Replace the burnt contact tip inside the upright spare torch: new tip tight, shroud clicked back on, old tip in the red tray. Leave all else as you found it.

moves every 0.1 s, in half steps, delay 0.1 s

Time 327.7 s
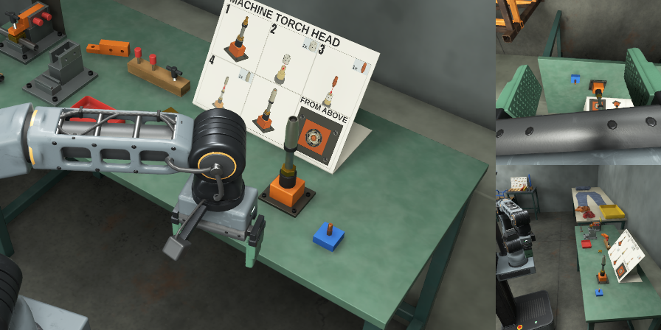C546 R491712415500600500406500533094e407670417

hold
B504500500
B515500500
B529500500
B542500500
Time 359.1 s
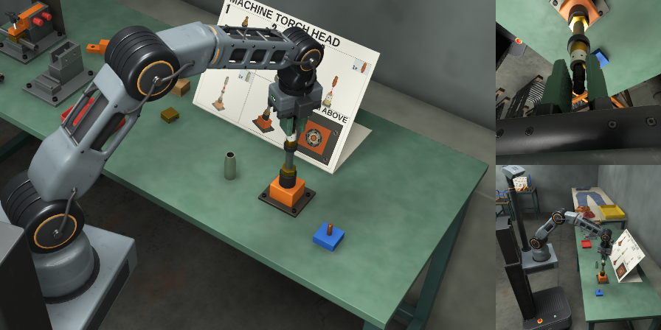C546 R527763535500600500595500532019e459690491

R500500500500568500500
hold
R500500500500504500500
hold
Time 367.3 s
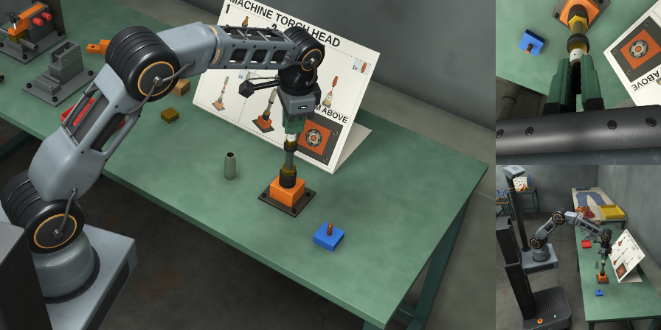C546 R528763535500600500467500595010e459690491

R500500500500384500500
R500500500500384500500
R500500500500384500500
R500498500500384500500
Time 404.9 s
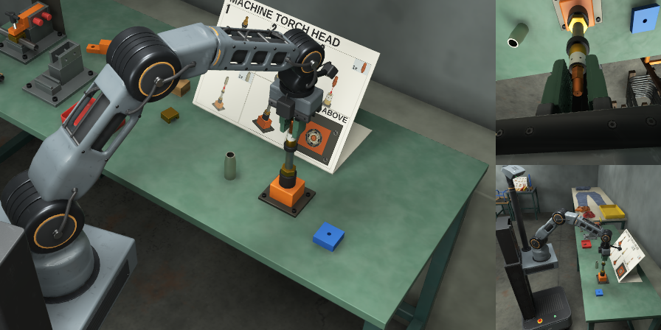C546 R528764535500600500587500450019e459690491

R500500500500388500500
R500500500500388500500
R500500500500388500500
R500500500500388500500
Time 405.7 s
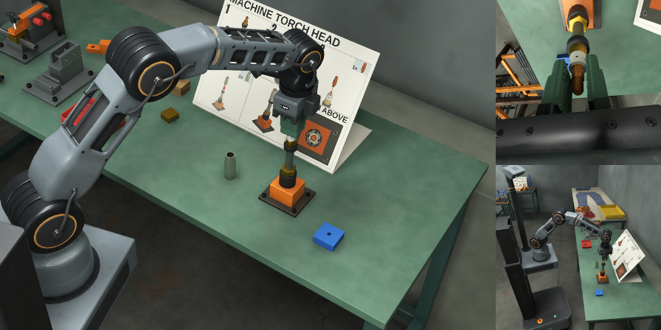C546 R528764535500600500541500591019e459690491

R500498500500388500500
R500498500500388500500
R500500500500388500500
R500500500500388500500
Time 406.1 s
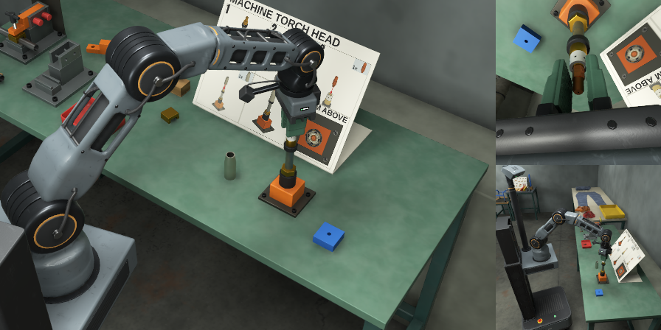C546 R528764535500600500459500591019e459690491

R500500500498390500500
R500500500498390500500
R500500500500388500500
R500500500500388500500
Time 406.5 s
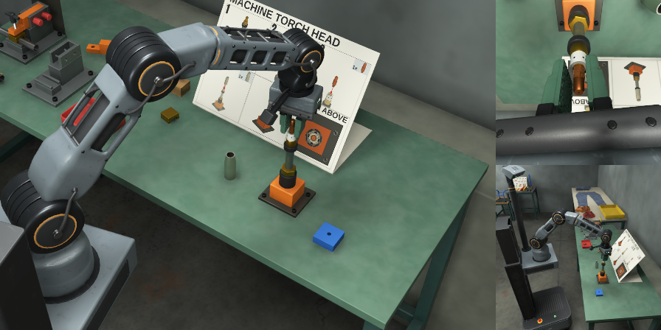C546 R528764535500600500405500531019e459690492

R500500500500396500481
R500500500500436500500
R500500500500476500500
hold
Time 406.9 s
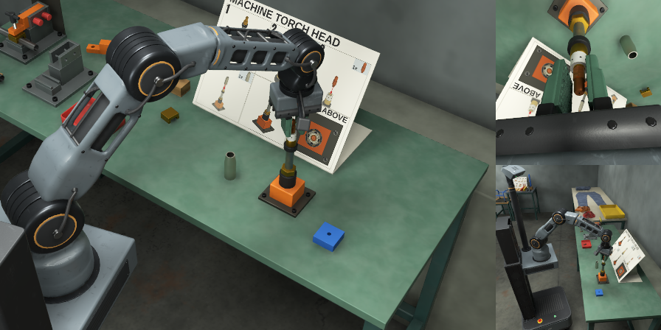C546 R528764535500600500404500472019e459690491

hold
hold
hold
hold
R500500500500548500500
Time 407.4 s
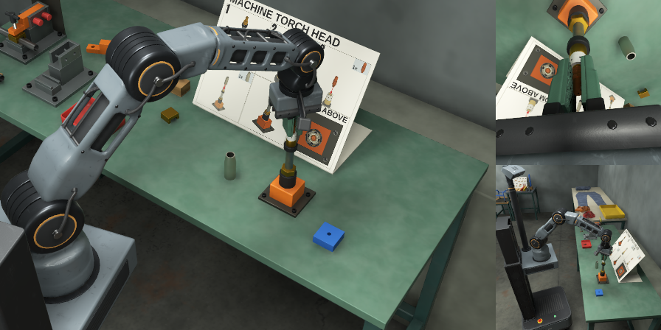C546 R528764535500600500404500471010e459690491

R500500500500596500500
R500500500500614500500
R500500500500616500500
R500500500500616500500
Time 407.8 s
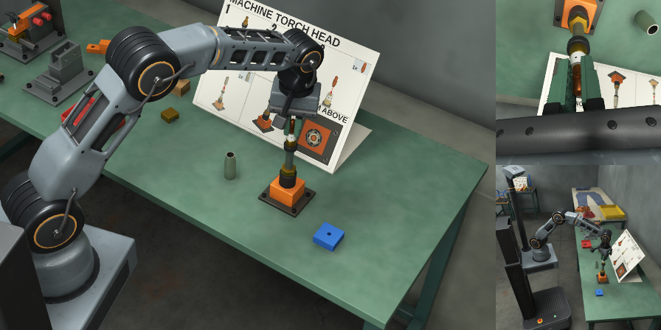C546 R528764535500600500404500527010e459690491

R500500500500614500500
R500500500500614500500
R502500500500616500500
R502500500500616500500
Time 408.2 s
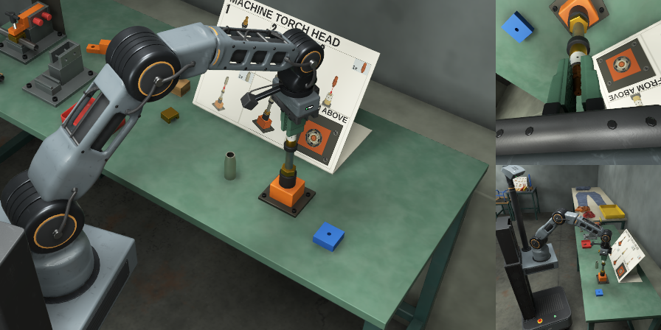C546 R527764535500600500458500591010e459690491

R502500500500614500500
R502500500500614500500
R502500500500616498500
R502500500500616500500
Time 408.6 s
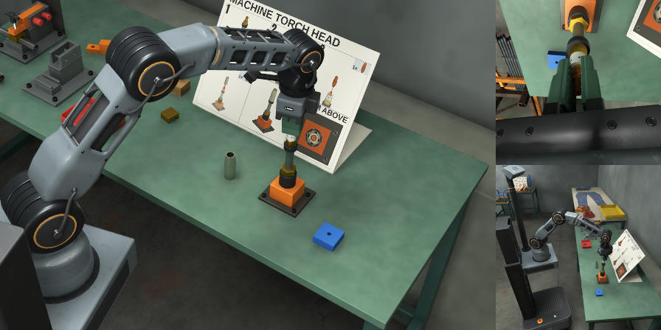C546 R527764535500600500542500591010e459690491

R500500500500614500500
R500500500500614498500
R500500500500610500500
R500500500500584500500
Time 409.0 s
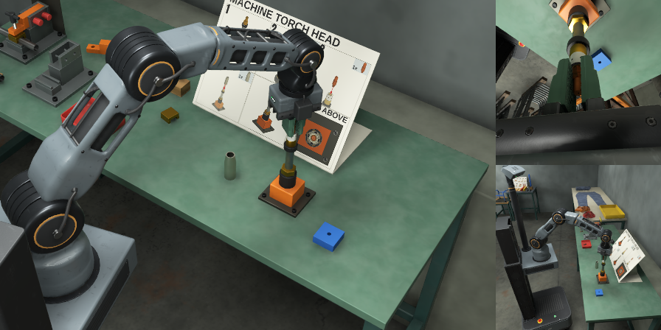C546 R528764535500600500596500527010e459690491

R500500500500556500500
R500500500500542500500
R500500500500538500500
R500500500500524500500
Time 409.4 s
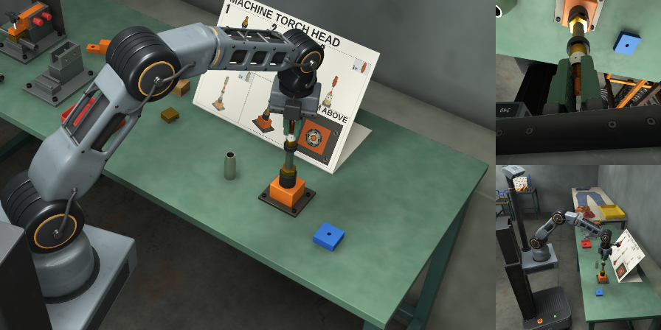C546 R528764535500600500598500478010e459690491

hold
hold
R500500498500502500514
hold
hold
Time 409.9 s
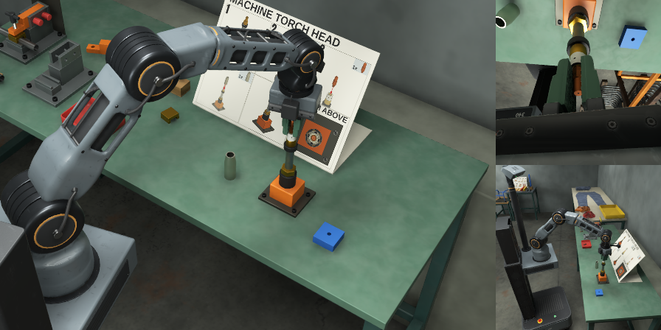C546 R528764535500600500595500469010e459690491

hold
R500500500
hold
R500496500500500500531
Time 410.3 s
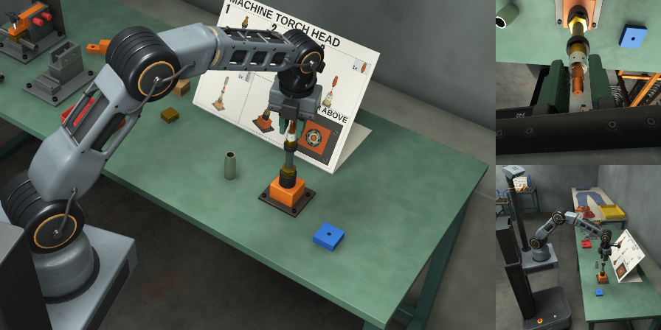C546 R528765535500600500595500468024e459690491

R500476500
R500454500
R496442502
R489442507
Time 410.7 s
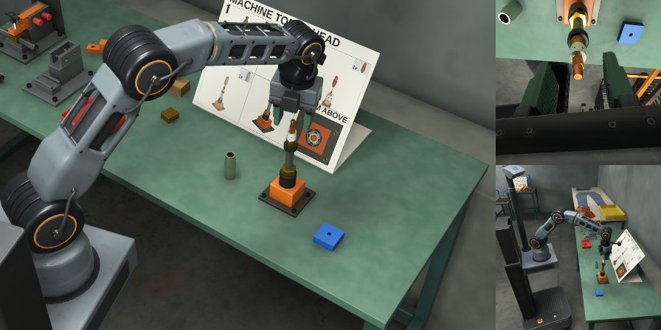C546 R528758535500600500595500468055e458689491

R472456517
R452476525
R430490538
R416500545
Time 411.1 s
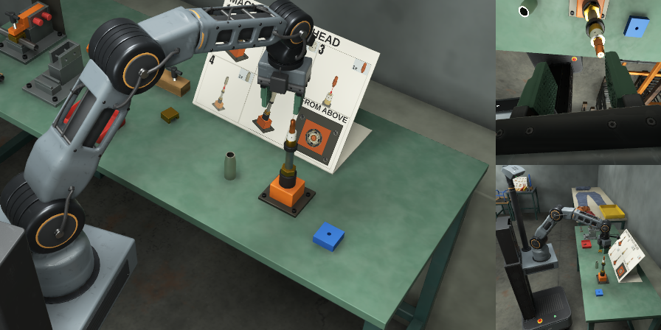C546 R520750539500600500595500468055e453685490

R416514545
R426530540
R439554533
R452576525
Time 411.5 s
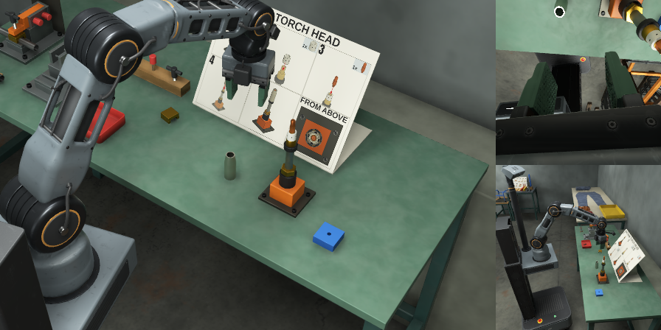C546 R502755548500600500595500468055e444681491

R468596518
R479608510
R488610505
R496604500
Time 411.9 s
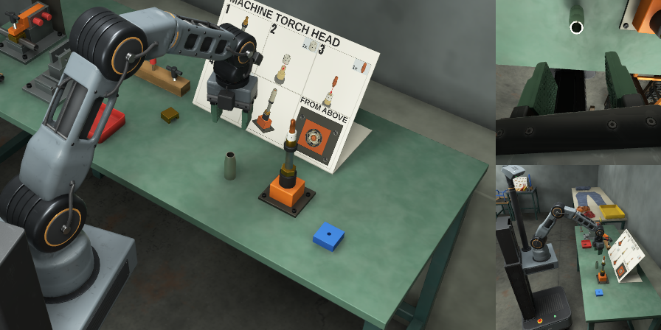C546 R496776551500600500595500468055e445684496

R500586500
R500562500
R500532498
hold
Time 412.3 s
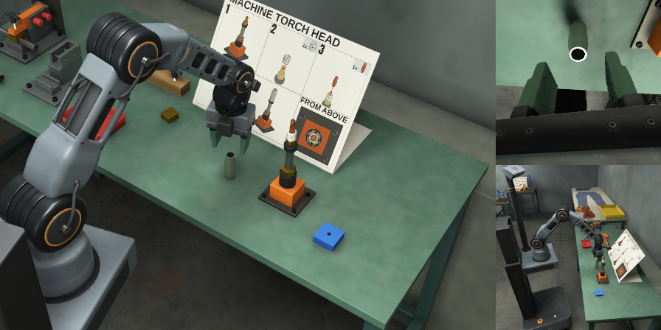C546 R496793552500600500595500468055e450690502

hold
hold
R500522502500500500485
R500546502
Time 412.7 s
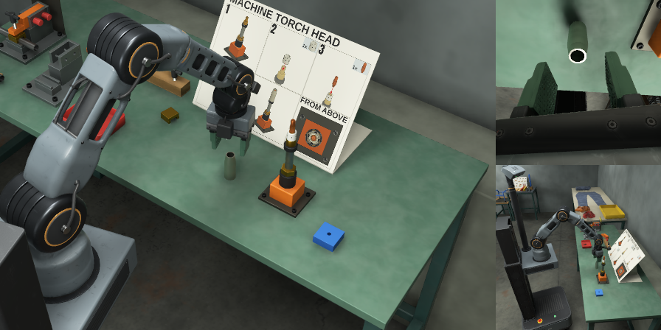C546 R496793551500600500595500468055e451691503

R500564500
R500568500
R500560500
R500544502
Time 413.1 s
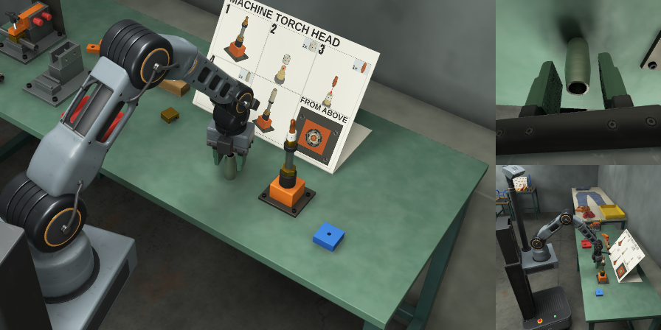C546 R496807552500600500595500468040e455697507

R500522500
hold
hold
R500498500500500500460
hold
